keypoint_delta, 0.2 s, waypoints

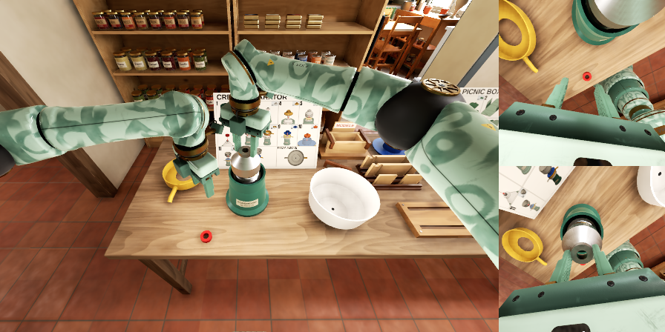R -10 336 389, 0 100 0, 87 0 -49, 39. L -122 389 303, -1 100 0, 70 0 -72, 50. Base. Head 0 46. Camera 579, 0 72 70, 100 0 0

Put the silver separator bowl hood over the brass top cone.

R503501503533501482465500520 L500500500 B500500500
